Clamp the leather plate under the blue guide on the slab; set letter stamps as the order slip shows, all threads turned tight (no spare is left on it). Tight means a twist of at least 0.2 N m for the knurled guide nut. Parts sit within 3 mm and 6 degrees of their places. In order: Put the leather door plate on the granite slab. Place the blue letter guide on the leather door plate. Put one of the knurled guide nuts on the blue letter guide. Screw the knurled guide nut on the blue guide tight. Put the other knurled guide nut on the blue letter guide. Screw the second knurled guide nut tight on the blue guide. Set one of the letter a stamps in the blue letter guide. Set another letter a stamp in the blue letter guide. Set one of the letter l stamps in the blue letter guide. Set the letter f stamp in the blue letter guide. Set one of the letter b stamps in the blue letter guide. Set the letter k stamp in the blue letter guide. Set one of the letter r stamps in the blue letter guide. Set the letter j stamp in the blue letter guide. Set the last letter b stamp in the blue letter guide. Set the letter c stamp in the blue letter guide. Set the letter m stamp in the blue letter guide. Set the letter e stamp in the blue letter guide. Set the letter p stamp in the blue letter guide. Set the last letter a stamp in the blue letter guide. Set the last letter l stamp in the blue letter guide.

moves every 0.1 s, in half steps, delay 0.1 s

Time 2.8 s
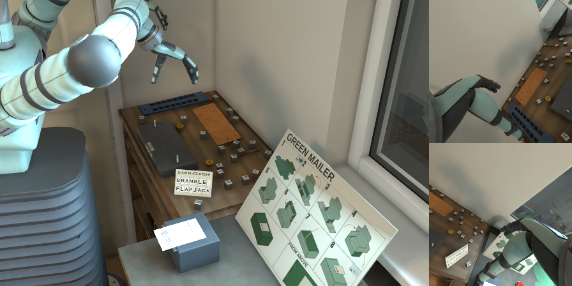C533 R475636528495600506599504516081t513490603i518589604m503590605e448587446 L446643640500600500401500483081t513510603i518411604m503410605e417568574

R487564530548516540500e520562473
R480568535559524552500e521578469
R474564536567534563500e517594458
R474556534575544575500e507600455
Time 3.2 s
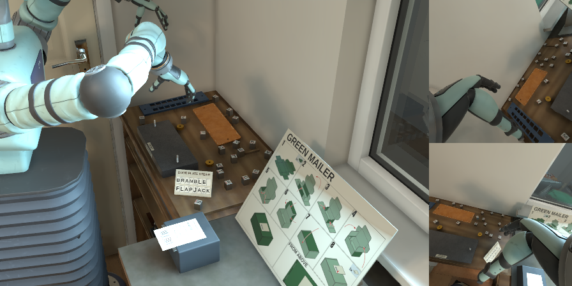C533 R471651536466583545594533508081t513490603i518589604m503590605e452600441 L446643640500600500401500483081t513510603i518411604m503410605e417568574

R480546527579554587500e496604449
R492534515580562596500e484608445
R511526496581570602500e471608443
R528524474581574606500e458604443
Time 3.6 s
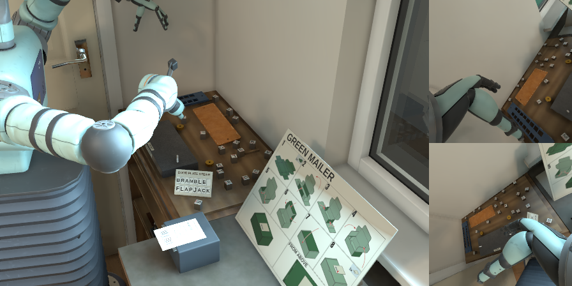C533 R468658543463514592556583510081t513490603i518589604m503590605e452622431 L446643640500600500401500483081t513510603i518411604m503410605e417568574

R542526450577576605500e448592445
R552536427573576601500
R552544411569574592500e436570454
R544552400562568581500e436558459
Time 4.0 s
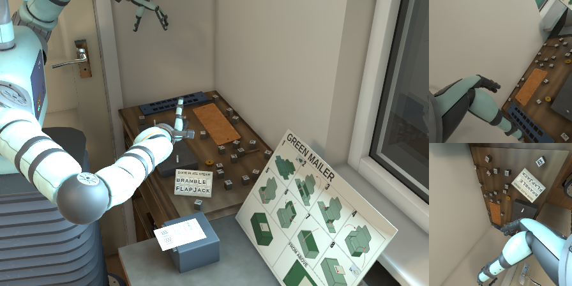C533 R481664530532457584499589546081t513490603i518589604m503590605e441641418 L446643640500600500401500483081t513510603i518411604m503410605e417568574

R534556398556562568500e439544464
R523554404548554554500e448532472
R513546419536544540500e459522479
R503534440526532528500e470516485
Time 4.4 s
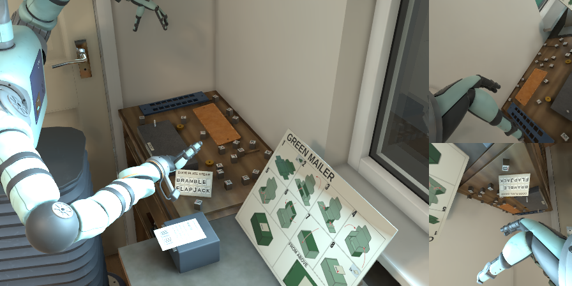C533 R490676507582460541489560579081t513490603i518589604m503590605e428651410 L446643640500600500401500483081t513510603i518411604m503410605e417568574

R500520464516520517500e481510491
R499508484e492504497
R498500498502502500500
hold
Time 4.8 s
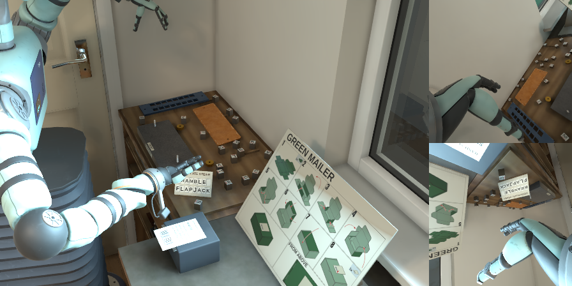C533 R491680500590466527494551586081t513490603i518589604m503590605e424653408 L446643640500600500401500483081t513510603i518411604m503410605e417568574

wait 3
R498494502
R496492501
hold
hold
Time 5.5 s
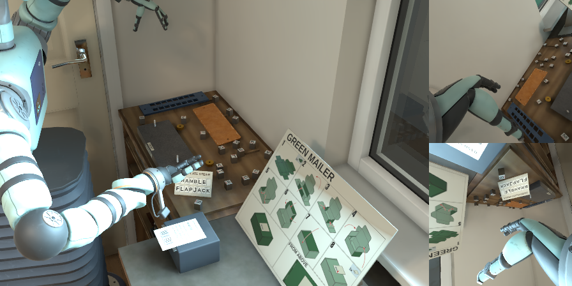C533 R491680500590466527494551586081t513490603i518589604m503590605e424653408 L446643640500600500401500483081t513510603i518411604m503410605e417568574

R498496502
R502494502502502502500
R512488502513508506500
R530476503532518513500e512524516
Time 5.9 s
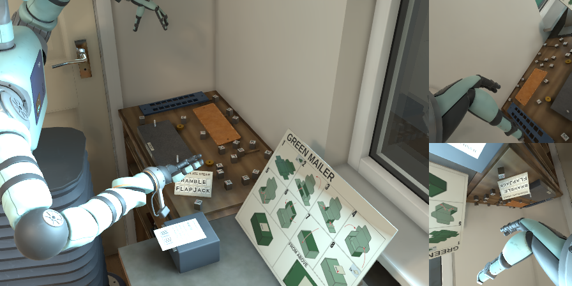C533 R491679500591466525494549587081t513490603i518589604m503590605e424653408 L446643640500600500401500483081t513510603i518411604m503410605e417568574

R550468502555528525500e520536527
R567462500576536534500e524550540
R574468493594546543500e528562555
R575480489611552552500e528570567
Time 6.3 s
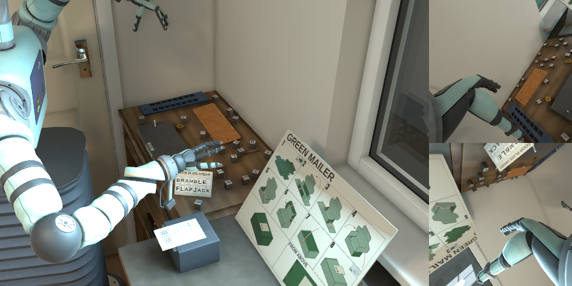C533 R504673499598484490511505599081t513490603i518589604m503590605e427661414 L446643640500600500402500483081t513510603i518411604m503410605e417568574

R566498490623556558500e528574581
R549516496628562563500e528574595
R530530505621566566500e525570609
R506538515599564564500e520560617
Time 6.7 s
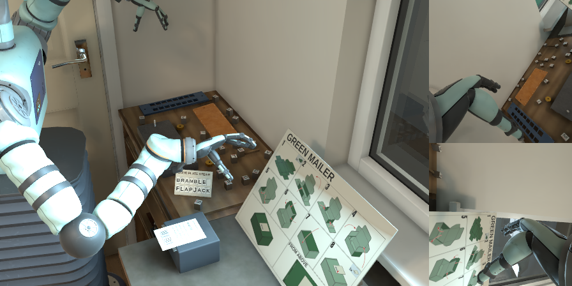C533 R517677496578552465562444555081t513490603i518589604m503590605e433676431 L446643640500600500402500483081t513510603i518411604m503410605e417568574

R484536522575558562500e514548618
R469532528552546557500e509536611
R461526532536534552500e505524600
R461520532525524546500e502514587
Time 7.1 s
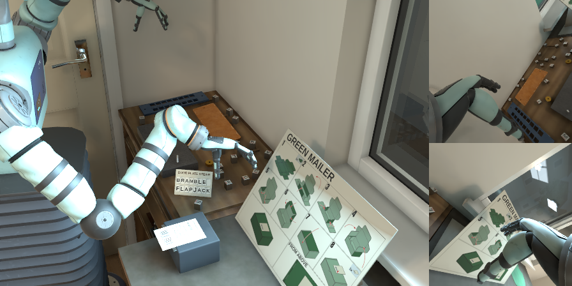C533 R512687502532593481595467498081t513490603i518589604m503590605e436687455 L446643640500600500402500483081t513510603i518411604m503410605e417568574

R465514529516514537500e499508571
R472508522512508528500e498504550
R482504513505504517500
R491500505501502506500
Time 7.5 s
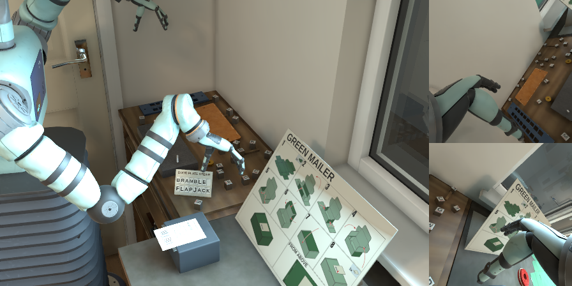C533 R505691508505599491599494486081t513490603i518589604m503590605e435689470 L446643640500600500402500483081t513510603i518411604m503410605e417568574

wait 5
R498498498
hold
hold
hold
Le489490508
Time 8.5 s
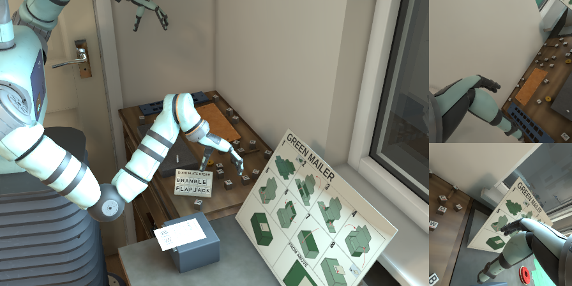C533 R504691508503600491599495485081t513490603i518589604m503590605e435689472 L446643640500600500402500483081t513510603i518411604m503410605e417568574

Le473474518
Le464468523
hold
Le493494507
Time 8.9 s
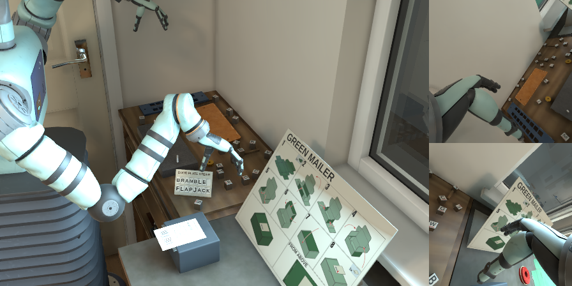C533 R505691508503600491599495485081t513490603i518589604m503590605e435689472 L446643640500600500402500483081t513510603i518411604m503410605e411563577

R498496498
hold
hold
hold
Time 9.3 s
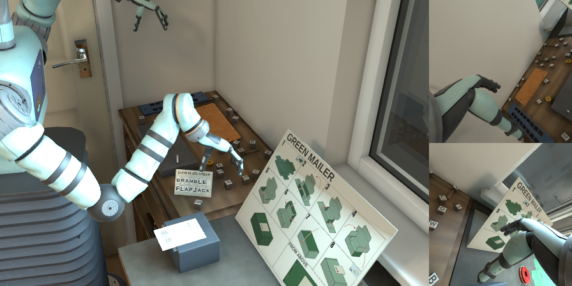C533 R504691507503600491599495485081t513490603i518589604m503590605e435689472 L446643640500600500401500483081t513510603i518411604m503410605e410562578

B501493496
B503480487
B506465477
B507454470
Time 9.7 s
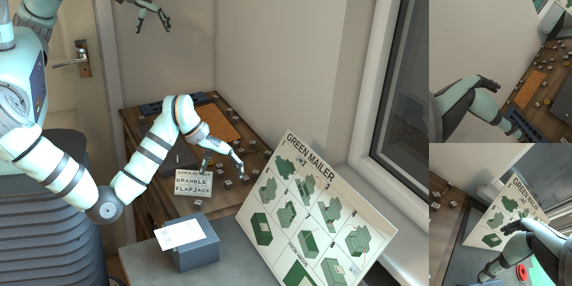C533 R505690500504599490598495483081t513490603i518589604m503590605e435689467 L450644635500600499401500485081t513510603i518411604m503410605e412562573

B507449468
B507451468
B507459473
B505471481
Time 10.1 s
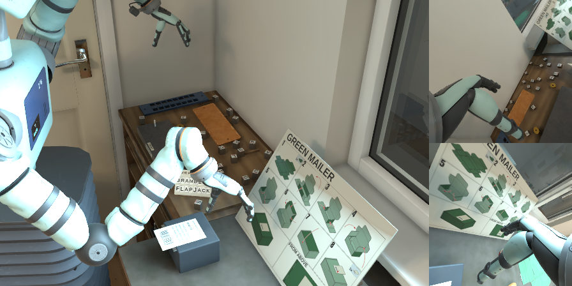C533 R509692462502600491596496473081t513490603i518589604m503590605e436690440 L468642601500600501400500495081t513510603i518411604m503410605e423562548

B502487492
hold
hold
hold
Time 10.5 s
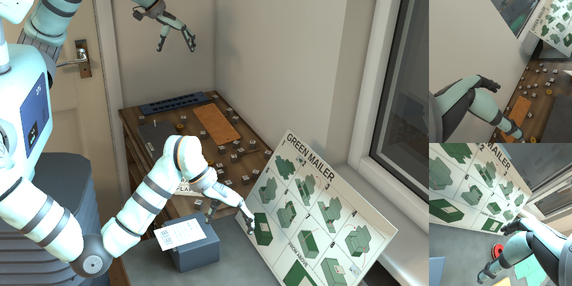C533 R509691456502600491596495471081t513490603i518589604m503590605e435690431 L470643596500600500400500497081t513510603i518411604m503410605e426562540

hold
hold
hold
hold
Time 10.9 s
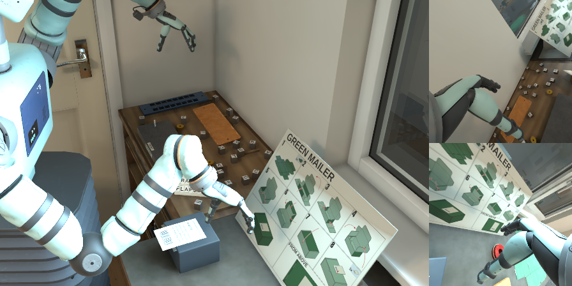C533 R509691456502600491596495471081t513490603i518589604m503590605e435689431 L471643595500600500400500497081t513510603i518411604m503410605e426562539

hold
hold
Li499500500m500504500
Li498500500m500524497
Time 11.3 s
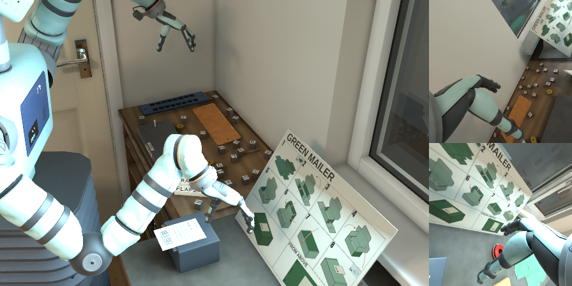C533 R509691456502600490596495471081t513490603i518589604m503590605e435690431 L471643596500600500400500497081t513510603i518411604m503411605e426562539

Li496500500m501545480
Li496500500m501545466
Lm501527462
Lm500509478
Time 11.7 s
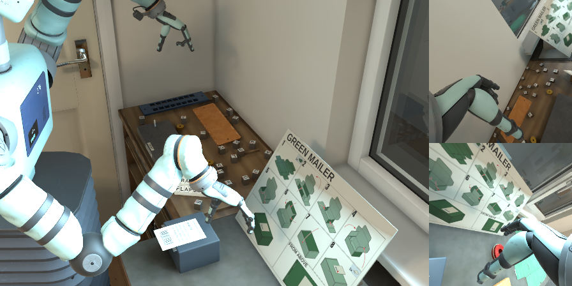C533 R509691456502600491596495471081t513490603i518589604m503590605e435690431 L471643596500600500400500497063t513510603i514411604m504459580e426562539

Lm501502490
Lm501501496
L498500500t500498501i500502501
L505514507496498499500t500497501i500503501e523514510
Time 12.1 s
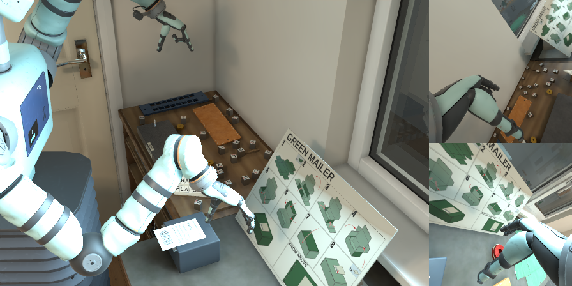C533 R509691456502600491596495471081t513490603i518589604m503590605e435690431 L471643596500600500400500497060t513511603i513412604m505463563e426562539

L511534518492496499500t500487503i500514503m500500498e545530521
L523562532488492496500t500497501i500502501m499500500e570552541
L534586544485490494500t500488502i500511502m500500499e576560569
L537598550483488493500t500503499i500495498m500500501
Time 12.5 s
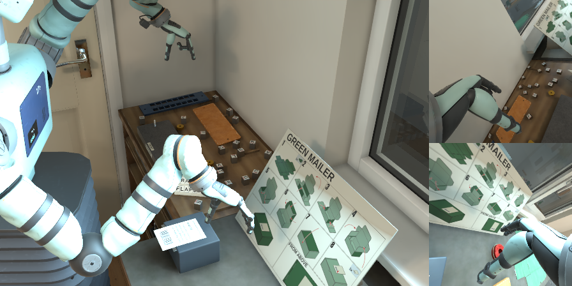C533 R509691456502600491596495471081t513490603i518589604m503590605e435690431 L475653601502600493400501493049t513503605i513419606m505463562e435569544

L534602552481486493500e560574592
L534602552481486491500e565600577
L537602550481486489500e565626561
L537602550483486489500e557640549
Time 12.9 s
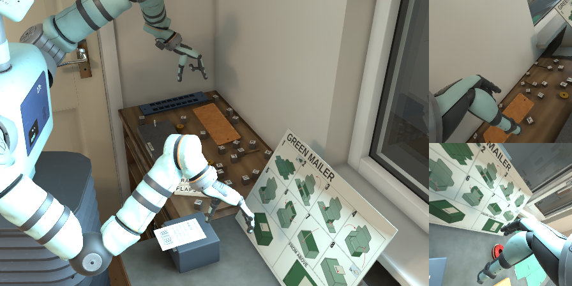C533 R509691456502600491596495471081t513490603i518589604m503590605e435689431 L483676612508597479402504483051t513505605i513420606m505463563e449585563

L537602548483488489500e542644545
L537602548483488489500e526646543
L537604550483486489500e510650540
L535602548483486489500e494652540
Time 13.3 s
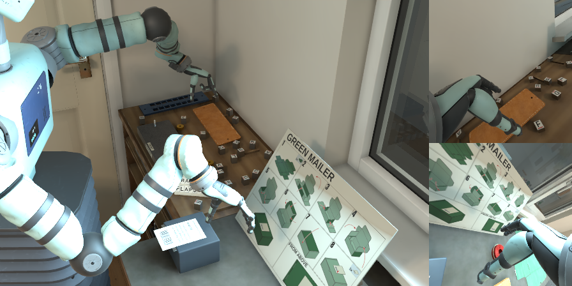C533 R509691456502600491596495471081t513490603i518589604m503590605e435689431 L492699623517593467404508473052t513506604i513419606m505463563e458616574

L534598544484488487500e478648537
L527578533488490488500e471620532
L519554521491492493500e472582522
L509524509497494495500e482544511
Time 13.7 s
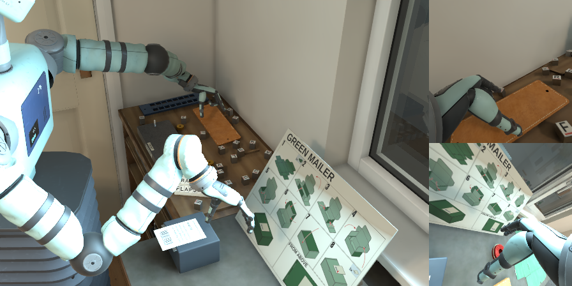C533 R509691456502600490596495471081t513490603i518589604m503590605e435690431 L499719632525587458407510465052t513506604i513419606m505463563e454645582

L502506500
hold
hold
hold
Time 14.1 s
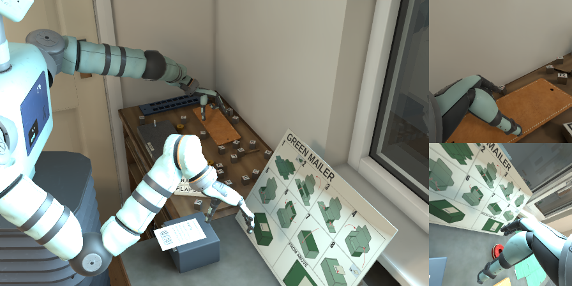C533 R509691456502600491596495471081t513490603i518589604m503590605e435689430 L500721633527587458408511463052t513506604i513419606m505463563e452651584

hold
hold
hold
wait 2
L499492496
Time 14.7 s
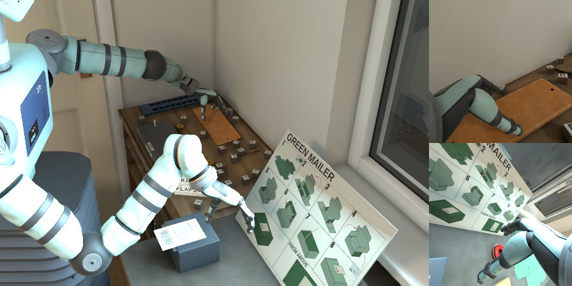C533 R509691456502600491596495471081t513490603i518589604m503590605e435689431 L500721633528587458408512463052t513506604i513419606m505463563e452651584

hold
L496494497
hold
hold
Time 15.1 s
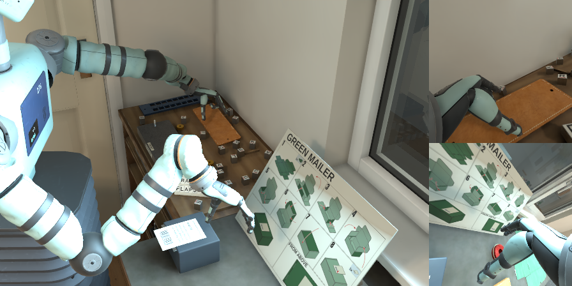C533 R509691456502600491596495471081t513490603i518589604m503590605e435689431 L500721633528587458408512463052t513506604i513419606m505463563e452650583

L498498498
L498512498
L496528497498500500500e486540502
L496530497e484546501
L496524497e486534502
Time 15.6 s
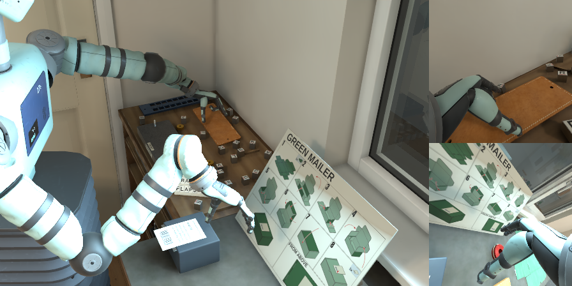C533 R509691456502600491596495471081t513490603i518589604m503590605e435689431 L500724633527586458408511463052t513506604i513419606m505463563e451654584

L498510498500500498500
Li499496499
Li499496498
Lt498500500i499496498
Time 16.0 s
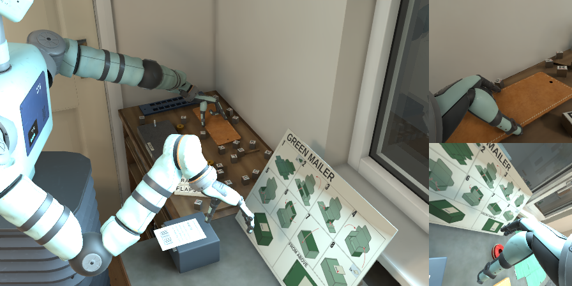C533 R509691456502600491596495471081t513490603i518589604m503590605e435689431 L500727632528586457408512463052t514506604i513418606m505463563e449658584

hold
Lt498500500i499495498
Lt498497500i499498499
Lt499495497i499501498
Lt499495497
Lt499493495i500502498
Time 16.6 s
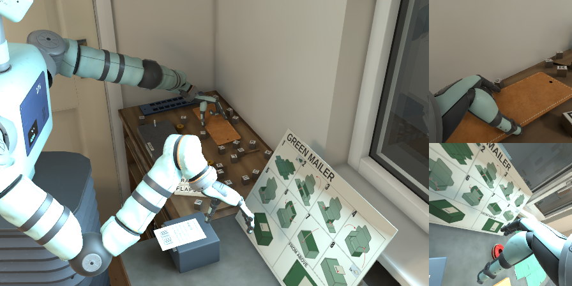C533 R509691456502600491596495471081t513490603i518589604m503590605e435689431 L500727632528586457408512463052t514505604i513418606m505463563e449658584

Li500505496
Lt499486501i500515501m500500499
Lt500475501i501530501m500500497
Lt501471499i502536500
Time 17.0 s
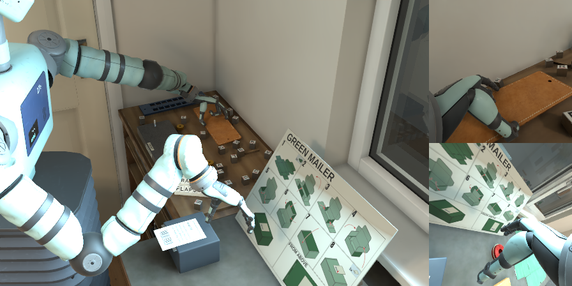C533 R509691456502600490596495471081t513490603i518589604m503590605e435689431 L500728632528586457408512463049t514501601i513416602m505463562e449659584

L498498498t501469496i502539498m500500497
Lt502467494i503541496m500500497
Lt501466493i502542495
Lt501467493m500500497
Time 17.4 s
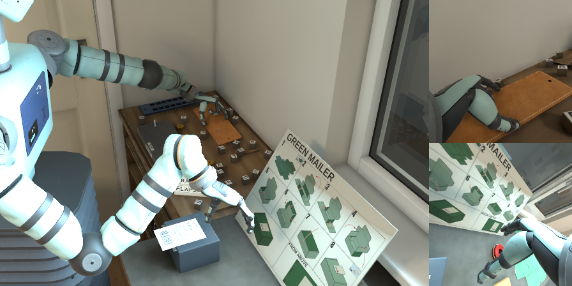C533 R509691456502600491596495471081t513490603i518589604m503590605e435689431 L500728633528586457408512463046t514499604i514416604m505463558e449658584

hold
hold
Lm500500498
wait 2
Lm500499498e497516493
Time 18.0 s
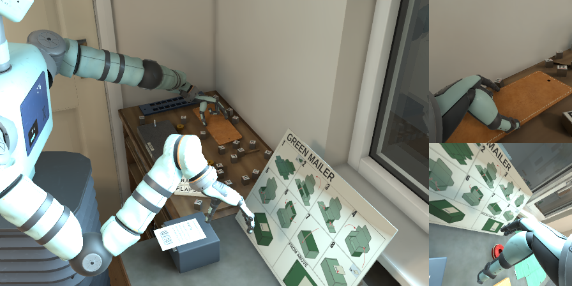C533 R509691456502600491596495471081t513490603i518589604m503590605e435689431 L500728632528586457408512464046t515499604i513416604m505463555e449658584

Le488538484
Le481552481
L498500498e474558484
Le468560487
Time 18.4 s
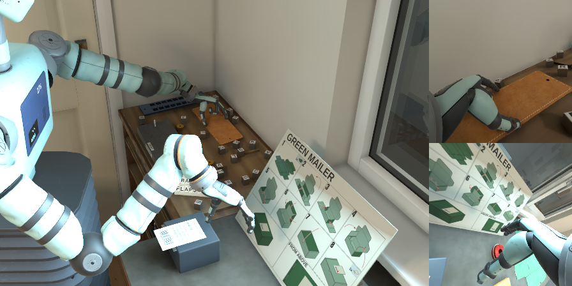C533 R509691456502600491596495471081t513490603i518589604m503590605e435689431 L500728633528586457408512464047t516499604i512416604m505462553e447665581

L498498498t497467493e463558492
Le458554499
Le453550505
Le449548512
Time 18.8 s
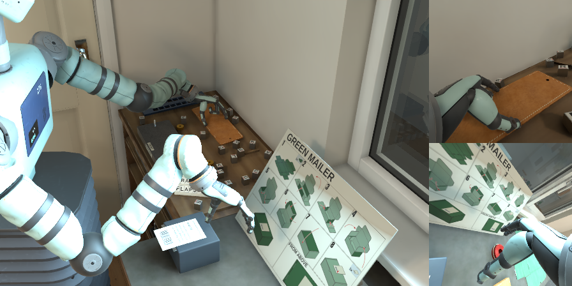C533 R509691456502600491596495471081t513490603i518589604m503590605e435690431 L500728633527586457408511463047t515499604i511416604m505462553e440677579

Le444544520
Le443536526
Le442528531
Le450520533
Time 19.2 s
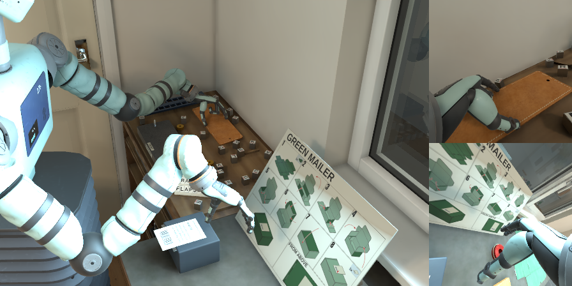C533 R509691456502600491596495471081t513490603i518589604m503590605e435690431 L500728633528586457408511463047t515499604i511416604m505462553e428686583

L496500497
Lt498467493i505543495
hold
hold
